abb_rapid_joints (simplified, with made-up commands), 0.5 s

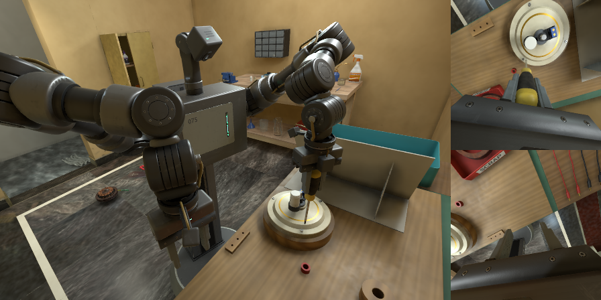R joints 135 33 -126 111 -69 31 -18, 490 -272 246, 1 0 -100, 0 -100 0, 56. L joints 127 9 -114 95 -69 35 155, 516 82 247, 0 0 -100, 34 94 0, 29. Torso joints 689. Base. Camera 783 -356 634, -74 47 -48, 57 82 -7
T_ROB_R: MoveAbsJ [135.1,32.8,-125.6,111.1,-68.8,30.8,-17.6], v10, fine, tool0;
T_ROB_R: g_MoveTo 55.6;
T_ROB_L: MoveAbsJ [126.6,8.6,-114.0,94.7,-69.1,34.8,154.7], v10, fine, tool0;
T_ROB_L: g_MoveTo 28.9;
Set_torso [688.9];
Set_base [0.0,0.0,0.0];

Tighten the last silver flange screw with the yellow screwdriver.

T_ROB_R: MoveAbsJ [135.1,32.8,-125.6,111.0,-68.8,30.8,-17.6], v10, fine, tool0;
T_ROB_L: MoveAbsJ [124.8,7.4,-113.3,94.4,-68.9,33.2,157.8], v40, fine, tool0;
T_ROB_L: g_MoveTo 0.0;
